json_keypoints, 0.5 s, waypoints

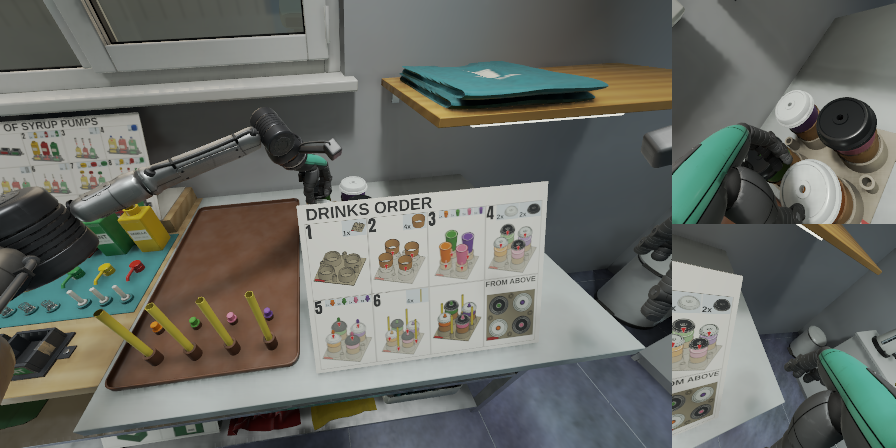R 426 -284 236, 0 0 -100, 89 -46 0, 96, tips 15 -12 123, 21 106 124, 4 106 125, -13 107 122, -28 104 102. L 619 212 154, 1 0 -100, -99 12 -1, 45, tips 14 -17 124, 24 -77 126, 6 -77 126, -10 -40 66, -21 -39 59. Base. Camera 152 24 484, 73 23 -64, 27 -96 -4
{"right": {"points": [426.1, -283.9, 355.6, 374.5, -257.7, 235.6, 477.7, -310.6, 235.6], "thumb": [15.0, -12.0, 123.1], "index": [21.1, 105.6, 124.2], "middle": [4.0, 106.3, 125.3], "ring": [-12.5, 106.7, 121.6], "little": [-28.1, 104.4, 102.2]}, "left": {"points": [618.0, 212.2, 274.3, 587.3, 215.9, 153.9, 651.5, 208.0, 154.7], "thumb": [14.4, -17.3, 124.3], "index": [24.1, -76.7, 125.8], "middle": [6.5, -77.2, 125.7], "ring": [-9.5, -40.2, 66.0], "little": [-21.2, -39.3, 59.4]}, "base": [0.0, 0.0, 0.000]}

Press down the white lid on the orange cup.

{"right": {"points": [425.4, -284.5, 355.8, 373.7, -258.6, 235.7, 477.2, -311.0, 235.9]}, "left": {"points": [617.3, 214.1, 244.3, 584.5, 217.8, 124.4, 649.4, 208.9, 124.3], "thumb": [14.4, -17.2, 124.7], "index": [23.6, -77.7, 125.7], "middle": [6.5, -77.7, 125.6], "ring": [-9.5, -40.2, 66.1], "little": [-21.2, -39.3, 59.6]}, "base": [0.2, 0.0, 0.000]}
